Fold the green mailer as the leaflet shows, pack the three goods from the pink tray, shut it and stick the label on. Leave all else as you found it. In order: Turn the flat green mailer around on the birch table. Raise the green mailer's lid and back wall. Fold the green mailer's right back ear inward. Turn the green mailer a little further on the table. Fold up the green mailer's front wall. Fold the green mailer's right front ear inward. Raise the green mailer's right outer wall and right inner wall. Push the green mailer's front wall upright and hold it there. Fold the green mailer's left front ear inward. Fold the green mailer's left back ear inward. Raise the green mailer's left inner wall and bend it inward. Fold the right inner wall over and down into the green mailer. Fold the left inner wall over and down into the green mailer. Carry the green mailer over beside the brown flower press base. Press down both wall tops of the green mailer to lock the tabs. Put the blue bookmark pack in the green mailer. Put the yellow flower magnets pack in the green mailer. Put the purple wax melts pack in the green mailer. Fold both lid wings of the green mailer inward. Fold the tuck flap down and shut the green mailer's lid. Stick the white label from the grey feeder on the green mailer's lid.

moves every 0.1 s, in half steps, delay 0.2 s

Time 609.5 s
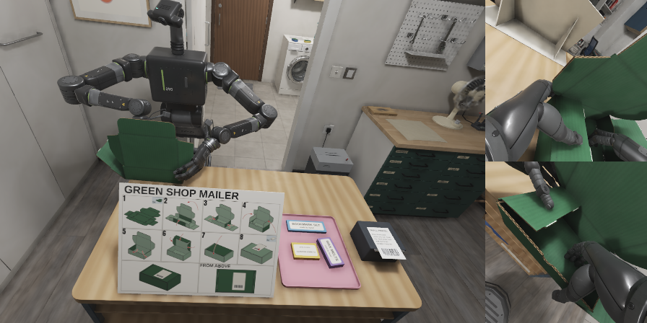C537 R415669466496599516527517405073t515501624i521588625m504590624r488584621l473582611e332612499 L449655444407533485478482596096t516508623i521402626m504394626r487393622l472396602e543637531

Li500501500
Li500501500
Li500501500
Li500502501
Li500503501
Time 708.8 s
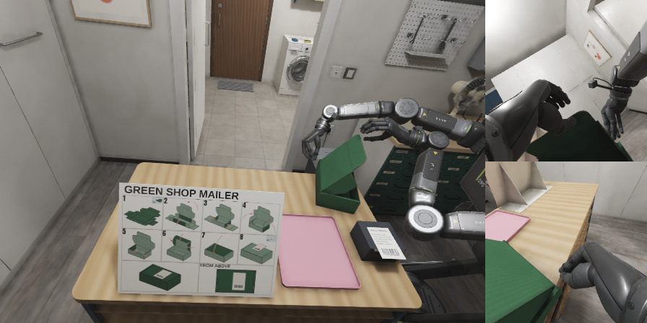C537 R597656474520579442402516488000t514541624i521549625m504551625r488551622l472553609e686598494 L631609456424559528556581480027t515474625i521433626m504432625r488431621l473430609e658639371

R511508482t500504498i500502500 L488526501502500506500t500495500i500506500m500505500r500504500l500505500
R510500490t500503498 L493514498t500495500i500506500m500505500r500504500l500505500
R507498492 L498506497501500502500t500495500i500507500m500505500r500504500l500505500
Rt501505499i500501500 L500500497504500505500t500495500i500507500m500505500r500504500l500505500
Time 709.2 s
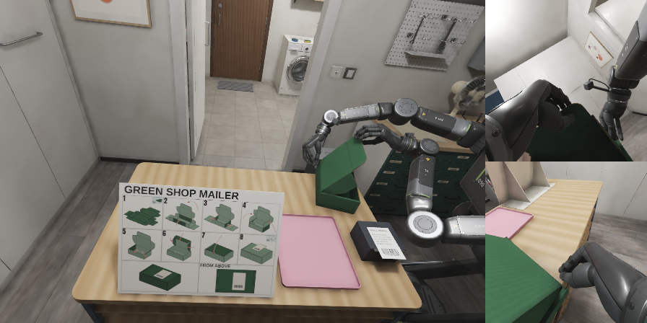C537 R599660469520579442402516487000t514541624i522549625m504551625r488551622l472553609e688597496 L628615456421555528552583481013t515467625i521440626m504438625r488436621l473436609e658642368

Rt501505499 L502500499505500514500t500495499i500507499m500505500r500504500l500505500
R503498498 L503502498507500520500t500496500i500502499m500505500r500504500l500505500
L505504496509500523500t500499499m500505500r500504500l500505500e500508483
L505506496511500529500t500497499i500504499m501500500r500506500l500506500
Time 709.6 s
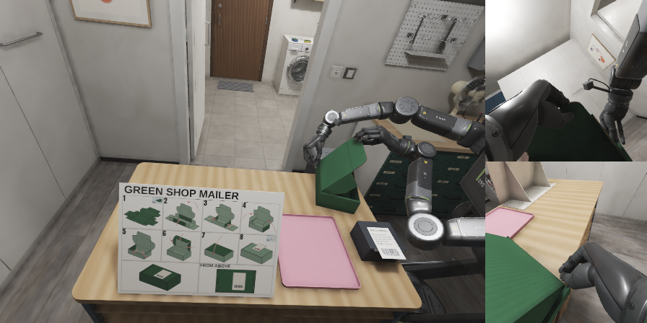C537 R599660469520579442402516488000t513541624i521549625m504551625r488551622l472553609e688597496 L628616457418550529547587483004t515464625i521445626m504444625r488441621l473442609e659643367

L505506496512500533500t501484494i499511496m501502498r500509500l500501500
L506510495513500535500t503471488i499517494m501505497l501503499
L508512494514500537500t505462481i498521491m500508496l502504499e502510486
Ri501502500 L508512494514500537500m500506497r501505498l501504499
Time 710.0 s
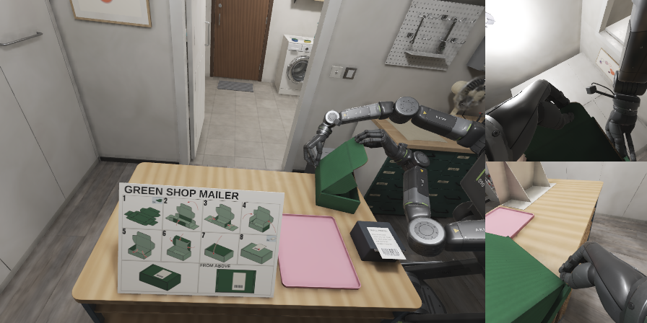C537 R599660469520579442402516488000t513541624i521549625m504551625r488551622l472553609e688597497 L629616456410530532528596490003t515464625i521447626m504447624r487448622l472444610e659646363

L508512494515500538500r501506497
L511516495515500538500l501504499
L515524494514498537500
L517532493514498532500
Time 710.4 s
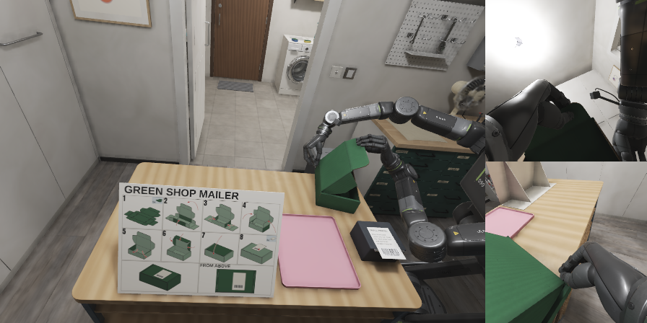C537 R599660469520579442402516488000t513541624i522549625m504551625r488551622l472553609e688597497 L630619456406503534503600499000t515464625i522448626m504449624r487450622l473445610e660648361

L517540493510500525500e511512509
L511548495506500515500i497516492e510512507
Rt500503498 L500550497503500508500t504473488i498512494m500504498r501505498
L492550499t501491497i499504498m500502499r501502499l500501500
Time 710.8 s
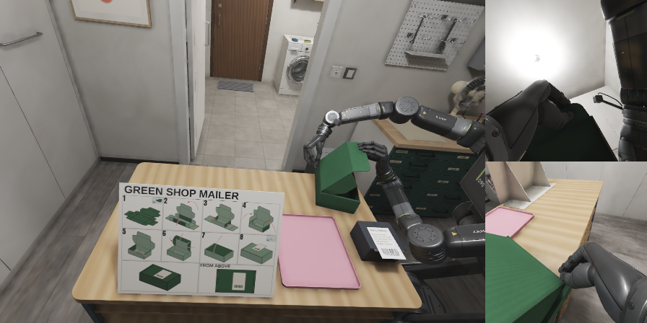C537 R600660469520579442402516488000t513541624i522549625m504552625r488551622l472553609e688597497 L634625455407482533483598506000t515462624i522450625m504449624r487449622l473445610e662650363

L486544501502500499500t500502500i499500500m500500501r500500499l499498500
Rt501503499 L488540501t500502500i500499500m500499500r500499500l499496501
L493534500499500496500t500502500i500498500m500499500r500499500l500496500
L493532500499500491500t500501500i500498500m500499499r500499499l500496500
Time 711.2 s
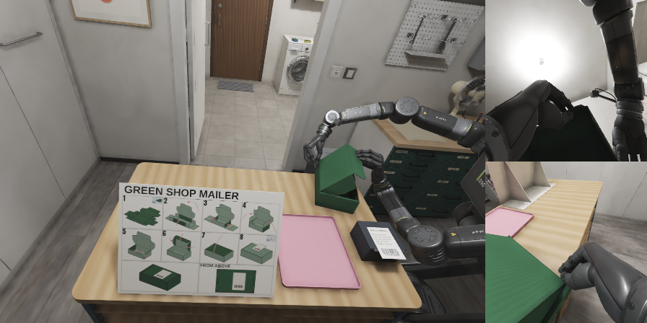C537 R599659469520579442402516488000t513542623i522549625m504552625r488551622l472553609e688597496 L633634455408478533480598507002t515464625i522448626m504447625r487447622l473446610e665654364

L490532500497500490500t501503499i500494499m500497499r500495500l500492500
L487532499496500488500t501508499i500486499m501491499r501486500l499489500
L487528499496500488500t501513498i500480498m501489498r501486498l500485500
L492520499497500485500t500517499i498480500m501484498r502480496l500487500
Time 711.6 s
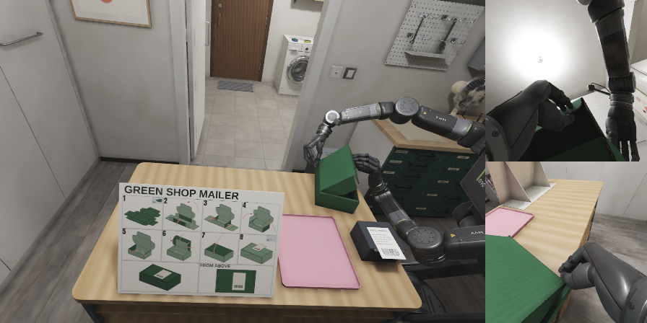C537 R599659469520579442402516488000t513542623i522549625m504552625r488551622l472553609e688597496 L633640455407482533483598505014t515470625i523443625m503438626r486439623l473439610e667656364

L499510498495500484500t500515500i498484501m501483498r502480496l500487500
L511498495494500482500t500508501i499492501m501484498r501488499l500489499
L521488492492500479500t500507501m501490499r500497501l500491499e497500485
L526476491491498474500i500501500m499500501r499503502e495498486
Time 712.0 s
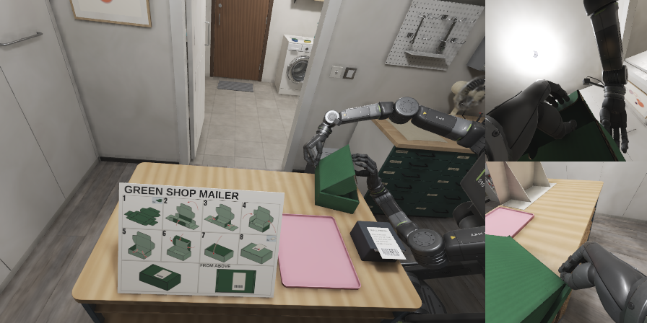C537 R599659469520579442402516487000t513542623i522549625m504552625r488551622l472553609e688597496 L632644456406491534492600503052t515484624i521419625m505416624r488416620l473422610e667657362

L529466492490498473500t500501500m499507502
L529460492490500470500t500499500i500503500m499508502
L529456492489500468500
L531456492488498467500i500503500
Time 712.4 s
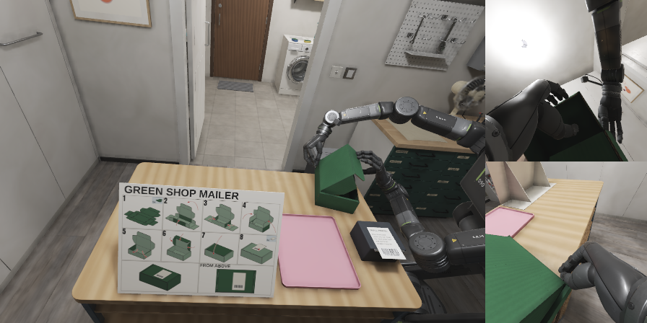C537 R599660469520579442402516487000t513542623i522549625m504552625r488551622l472553609e688597496 L637640454406511533510599496059t515490625i521416626m504415625r488417622l473415609e667657360

Ri500502500 L532454494490498465500i500501500m500501500e503496528
Ri500502500 L529448496488498464500e502490540
Ri500502500 L519444496488496464500i500499500e503484548
L506440498488496464500e494468554
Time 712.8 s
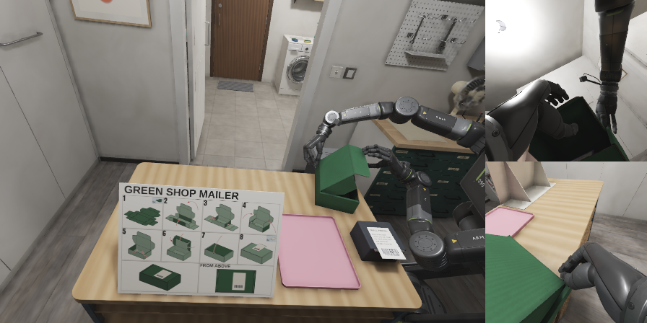C537 R600660469520579442402516487000t513542623i522549625m504552625r488551622l472553609e688597497 L643632453412536530535593489056t515489625i521419626m504418625r488417622l473415609e667657365

L491440501488496464500e475444550
L470452507487498465500e463426537
L455462510488498467500e460422524
L454476509492498471500e469438512
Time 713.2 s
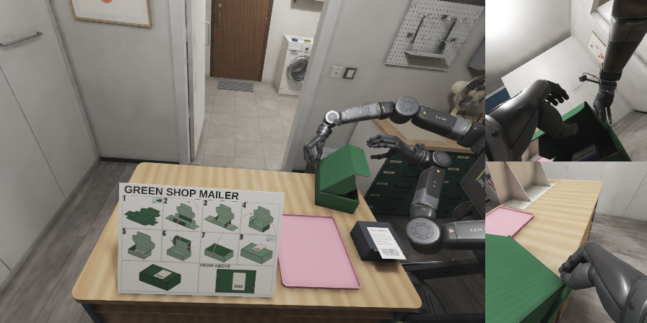C537 R600660469520579442402516488000t513541623i522549625m504552625r488551622l472553609e688597496 L644621453424560524558580482056t515489625i521418626m504418625r488417622l473415609e663647374

L468486504494498482500e481462509
L484492502497498490500e491482504
L496496498500500497500
hold
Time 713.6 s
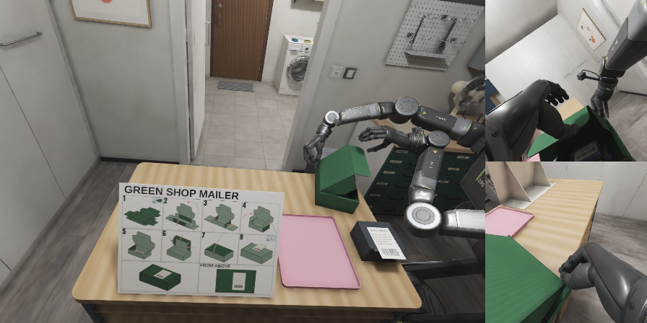C537 R599660469520579442402516487000t513541623i522549625m504552625r488551622l472553609e688597497 L636618455436574519571567479056t515489625i521418626m504418625r488417622l473415609e659637377

hold
L493502500499500498500e496494495
L485510503498502494500e491490491
L484522502496502488500e488488487
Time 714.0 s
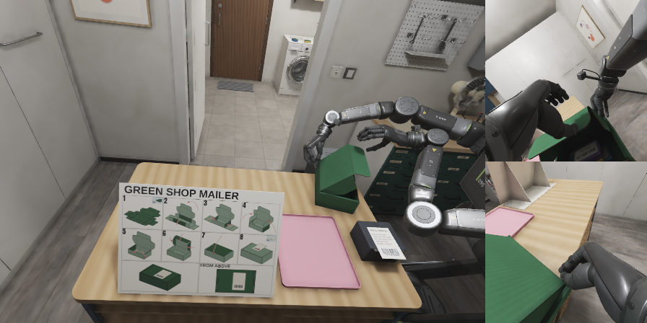C537 R599660469520579442402516488000t513541623i522549625m504552625r488551622l472553609e688597497 L636618455436575519572567479056t515489625i521418626m504418625r488417622l473415609e659637376

L490536500497502485500e487488482
L502546496496502488500e490494480
L512556493e499512481
L517558493500500503500
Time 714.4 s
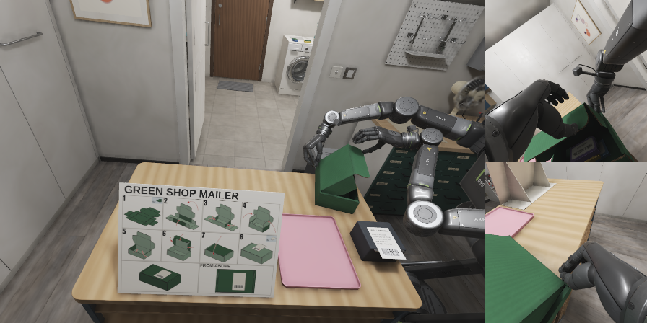C537 R599660469520579442402516488000t513541623i522549625m504552625r488551622l472553609e688597497 L633624456443580518576560476055t515488625i521418626m504418625r488417622l473415609e656634373

L511550495504500509500
L500542497503500508500
L492532499500500500500
L482520503496500488500
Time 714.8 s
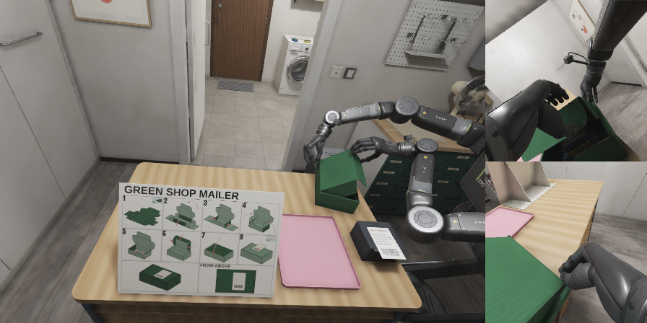C537 R599660469520579442402516488000t513541623i522549625m504552625r488551622l472553609e688597497 L635635455441579519575562476055t515488625i521418626m504418625r488417622l473415609e658640369

L478512504492500476500
L475510506489500468500t499500499e498484514
L474510504488500464500
L474512504488500464500
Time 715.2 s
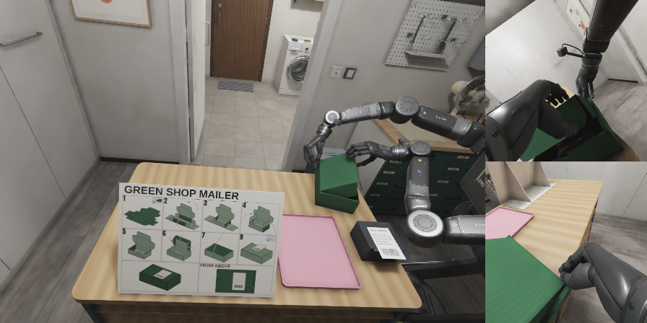C537 R599660469520579442402516488000t513541623i522549625m504552625r488551622l472553609e688597497 L632640456451586515582552474056t515489625i521418626m504418625r488417622l473415609e658640371

L478518504490500465500t500497500e495480514
L482522503491500474500e492478506
L490522500495500484500t500496501e492484499
L500524497t500494501
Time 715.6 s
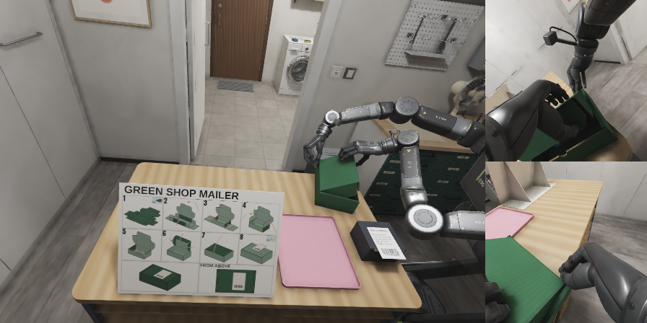C537 R599660469520579442402516488000t513542623i522549625m504552625r488551622l472553609e688597496 L628644457474596508592527471059t515491624i521417625m504418625r488417622l473415609e657635374

L506524495500500500500t500495500i500501500m500501500r500501500l500502500
L511526495501500504500t500498500l500501500
L515524494t500500499i500499500m500500501r500499500l500499500
L515522494t500500499i500498500m500499500r500498500l500497500
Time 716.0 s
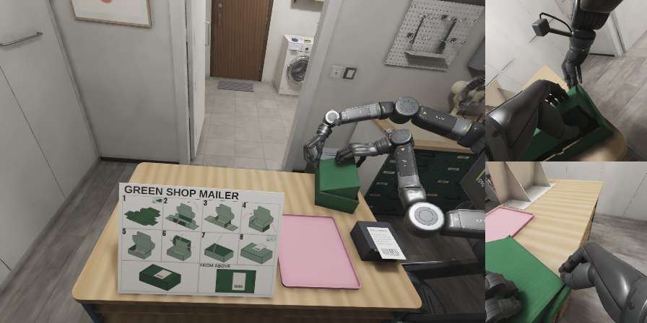C537 R600660469520579442402516488000t513542623i522549625m504552625r488551622l472553609e688597496 L628648457478597507593523471062t515493624i521417625m504416625r488418622l473416609e657636373

L515518494498500494500t500499500i500498500m500499500r500497500l500496500
L512514493495500486500t500502500i500498500m500499500r500497500l500497500
L511514495494500482500t500501500
L509516496493500480500t500501500i500499500e495488504
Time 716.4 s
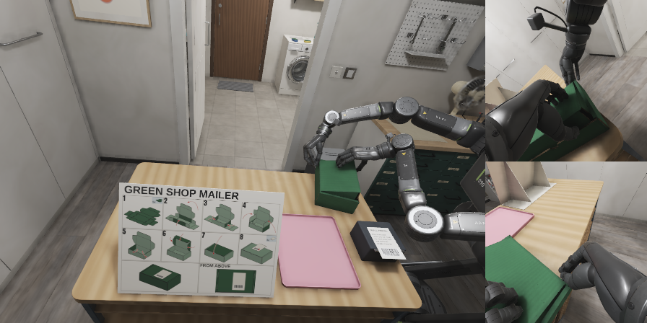C537 R599660469520579442402516487000t513542623i522549625m504552625r488551622l472553609e688597496 L630651457479598507593522471067t515495624i521414625m504412625r487416622l473413609e658638372

L508516497493500480500m500503500r500499500e490478500
L505514496495500484500m500504500e492484499
L503516498497500490500m500505500
L503514498m500505500
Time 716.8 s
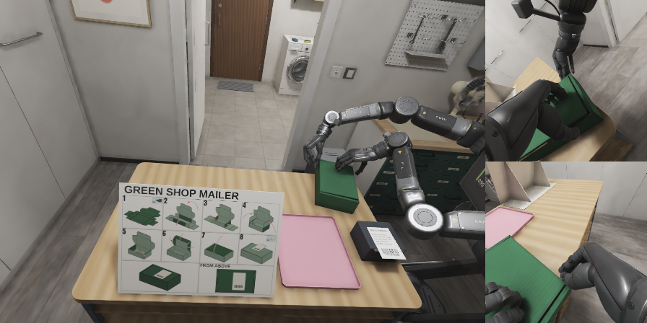C537 R599660469520579442402516487000t513541623i522549625m504552625r488551622l472553609e688597497 L632654456492600502595508470070t515496624i521413625m504410625r487414622l473412609e657635373

L503518498
Li500501500m500506501
hold
Lm500507501
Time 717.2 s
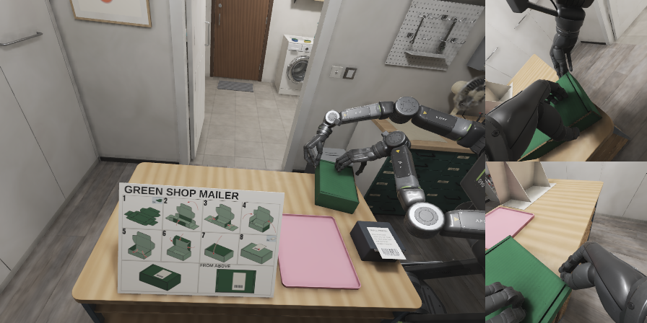C537 R600660469520579442402516488000t513542623i522549625m504552625r488551622l472553609e688597497 L632655456493600502595507470069t515496624i521413625m504411624r487414622l473412609e657635373

L505518496m501507501
Li500500501
Lm501507501
L505516496m501508501
R498494501 L505510496
R496486505 L504498495m501509501
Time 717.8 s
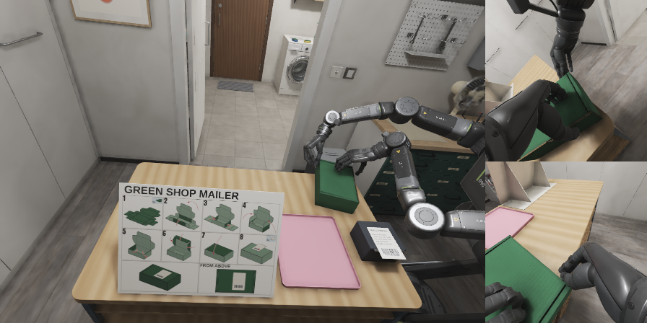C537 R600660469520579442402516488000t513542623i522549625m504552625r488551622l472553609e688597496 L632655456492600503595508470069t515496624i521414626m504411625r487414622l473412609e657635373

R494470509 L500478490i500499500
R497456512501498502500 L493456480t500495501i500500499m500505500r500503500l500503500e483464490
R503450510504492505500 L479440458t500489500i500506499m499503499r500508500l500509500e466438460
R509452506506486505500 L467442435t500486500i500510499m499507499r500512500l499512500e463438436
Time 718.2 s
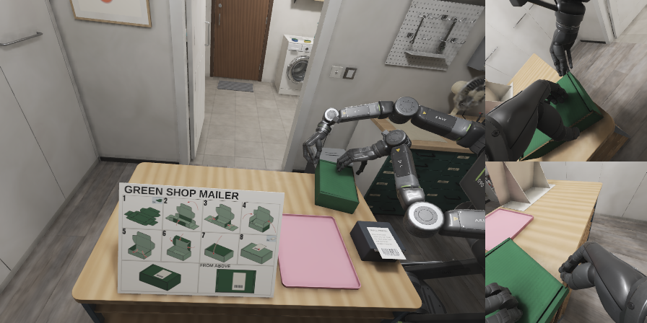C537 R598655471520579442402516487000t513541623i522549625m504552625r488551622l472553609e688596496 L631651455495600501595505470064t515495624i521413626m505419626r487414622l473412609e655632372

R511460502510478510500 L456456416t500488500i500512500m499512500r500512500l499511500e469462421
R510468497512472513500 L448468409502500503500t500489500i500512500m500512500r500512500l500512500
R512474499512468516500 L443476405502500506500t500490500i500511500m500505500r500505500l500505500
R515476497512468516500e500502500 L445480404501498509500t500494500i500503500m500502500r500505500l500505500
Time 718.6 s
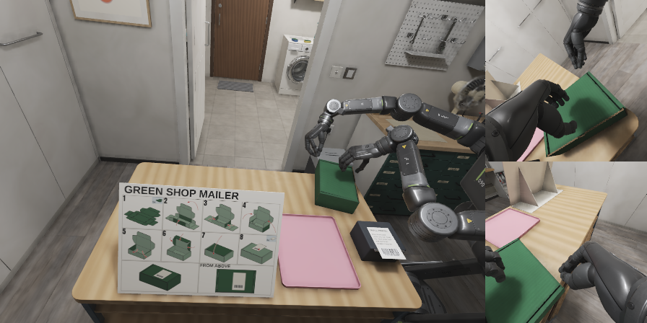C537 R600647473522584450404510474000t513541623i522549625m504552625r488551622l472553609e688593495 L623642439494600502595507470038t515481624i521426625m504430625r487428622l472427609e649624357

R519480496513468515500 L444484402503498510500t501494498i500503499m500504499r500503500
R521480495513468515500 L446486406503498510500t500501500i500501500m500502500
R521482492513466515500 L445488404503498510500t500500501i500500501m500501500l500501500
R523484491512468516500 L445490404503498510500t501488497i500506499m500502499e515498412
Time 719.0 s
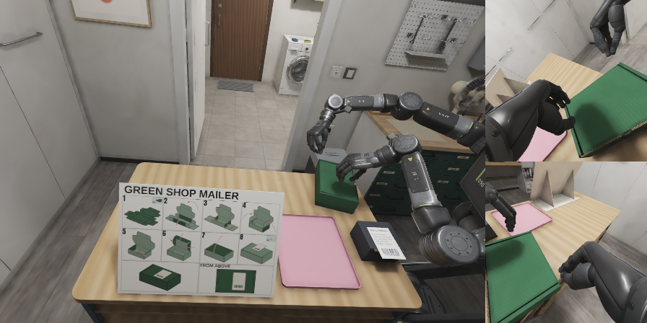C537 R603643473523590463412503453000t513541623i522549625m504552625r488551622l472553609e688591496 L610638420487599504595514471025t516473623i521432625m504434625r487433622l472431609e649624338

R525486490512468516500 L445492404503498510500t500500501i500501500m500501500e519496414
R526486491512468516500 L445490404503500510500t500497499i500503499e524496418
R526488491513468515500 L448492405503500510500t500490497i500506498m500503499e528500423
R527488493513468515500 L448492402503498510500t500499500i500499500m501500500e532498425
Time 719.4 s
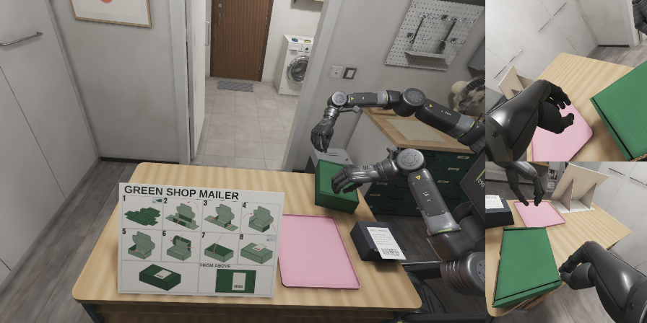C537 R607641471519595476425498434000t513541623i522550625m504552625r488551622l472553609e691587498 L599637400480598505594521472021t515470624i521434625m504435625r487434622l472432609e653624320

R526490491513468515500 L451496402503498510500t500492498i500503499m500502499
R526488491512468516500 L451494402504498509500t499508503i500497502m500498501
R526490491512468516500 L451498399504498509500
R525490494512470516500 L453498398503498510500
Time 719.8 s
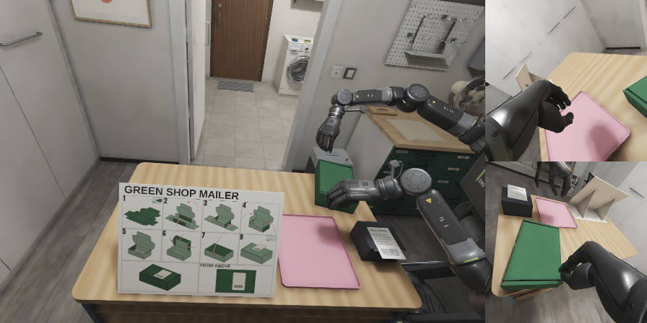C537 R612639470512599489443498418000t513542623i522550625m504552625r488551622l472553609e694583501 L587636379473596507592528474013t515464622i521437624m504436624r487434622l472432609e660624305

R522492493511474512500 L456498399503498510500
R516494495508482507500 L457500400503498510500
R509496499502492503500 L457502400503498510500e534490458
L459502399503498510500e532486462
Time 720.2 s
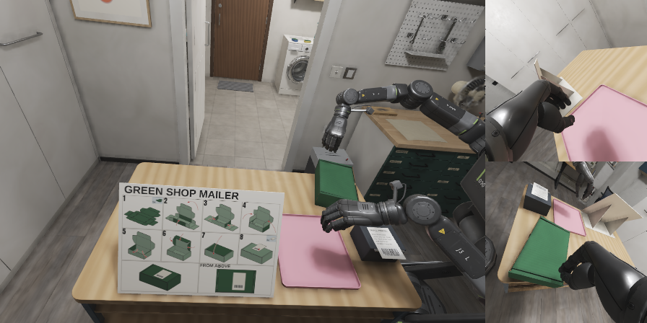C537 R615638469504600498459500409000t513542623i522550625m504552625r488551622l472553609e696580503 L577636358466594509591535476021t515471625i521435625m504435625r487434622l472432609e668623294

Ri500501500 L460502398503498510500e530488466
R503498500500500500500 L461502399503498510500e527492473
L461504399503498510500e520494480
L460504398503498510500e517494485
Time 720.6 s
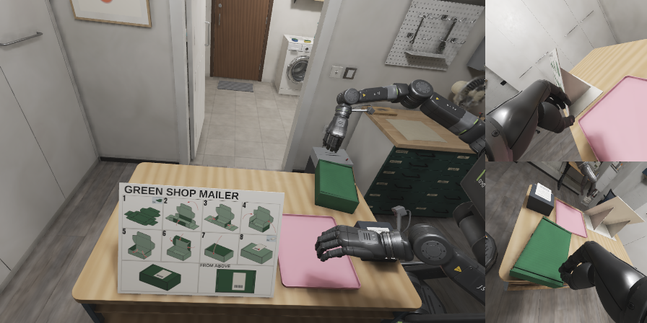C537 R615638469504600498460500408000t513541623i522549625m504552625r488551622l472553609e696580503 L568637337460591510588542477021t515471625i521435625m504435625r487434622l472432609e675620286

L462506397503498510500
L461504399501498509500
L461504399500498507500
L463502406
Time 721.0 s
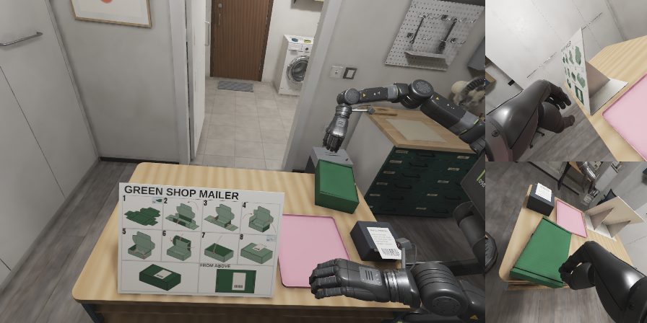C537 R615638469504600499460500408000t513541623i522549625m504552625r488551622l472553609e696580503 L560638315454588512585548479021t515471625i521435625m504435625r487434622l472432609e677619284

L472500424500500503500
L481500450
Ri501502500 L492500476
L499496496
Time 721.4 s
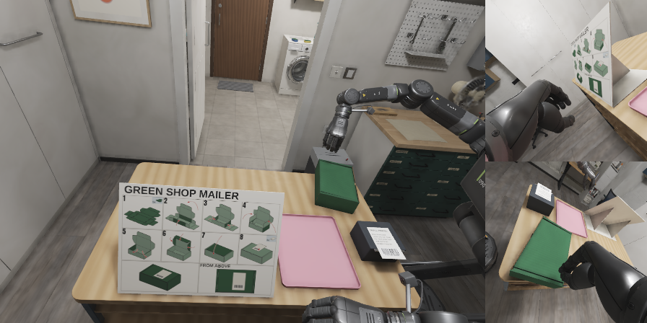C537 R615638469504600499460500408000t513541623i522549625m504552625r488551622l472553609e696580503 L553639299452587512585549480021t515471625i521435625m504435625r487434622l472432609e673620288

L503496500
Ri500502500
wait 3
R502500503 L504496505
R504500505 L505496506
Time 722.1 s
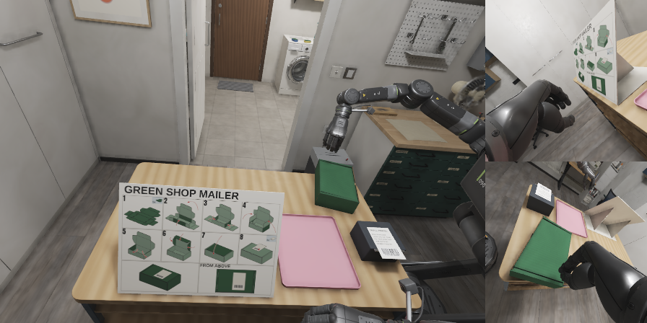C537 R615638469504600499460500408000t513541623i522549625m504552625r488551622l472553609e696580503 L552639298452587512584550480021t515471625i521435625m504435625r487434622l472432609e672620289

hold
R502498503
hold
hold
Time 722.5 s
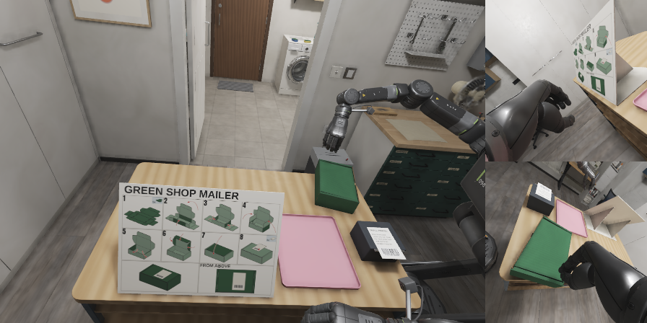C537 R615638470504600499460500408000t513541623i522549625m504552625r488551622l472553609e696580503 L553639298452587512584550480021t515471625i521435625m504435625r487434622l472432609e673620288

L518498507502504503500
L535500514506510508500
L558504522511520515500
L576506529513526518500
L581508533514528519500
